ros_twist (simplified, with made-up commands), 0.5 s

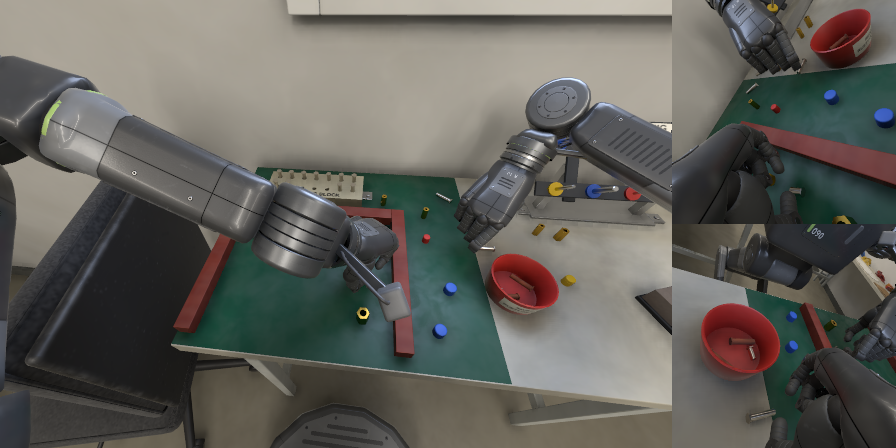R 467 -208 25, -1 -1 -100, -78 63 0, 14, tips 18 26 107, 17 68 108, 6 43 74, -10 41 66, -21 39 60. L 379 -14 24, 0 0 -100, -77 64 0, 11, tips 18 -29 107, 18 -65 108, 7 -44 74, -10 -40 66, -22 -39 59. Base. Camera 161 9 407, 64 9 -76, 12 -99 -2

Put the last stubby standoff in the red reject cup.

right_twist: {linear: {x: -0.001, y: -0.008, z: -0.004}, angular: {x: 0.01, y: 0.00, z: 0.09}}
right_gripper: {position: 0.014}
right_thumb: {thumb_x: 0.000, thumb_y: 0.000, thumb_z: 0.000}
right_index: {index_x: 0.000, index_y: 0.000, index_z: 0.000}
right_middle: {middle_x: 0.000, middle_y: 0.000, middle_z: 0.000}
right_ring: {ring_x: 0.000, ring_y: 0.000, ring_z: 0.000}
right_little: {little_x: 0.000, little_y: 0.000, little_z: 0.000}
left_twist: {linear: {x: 0.000, y: 0.000, z: 0.000}, angular: {x: 0.00, y: 0.00, z: 0.00}}
left_gripper: {position: 0.011}
left_thumb: {thumb_x: 0.000, thumb_y: 0.000, thumb_z: 0.000}
left_index: {index_x: 0.000, index_y: 0.000, index_z: 0.000}
left_middle: {middle_x: 0.000, middle_y: 0.000, middle_z: 0.000}
left_ring: {ring_x: 0.000, ring_y: 0.000, ring_z: 0.000}
left_little: {little_x: 0.000, little_y: 0.000, little_z: 0.000}
cmd_vel: {linear: {x: 0.000, y: 0.000}, angular: {z: 0.000}}
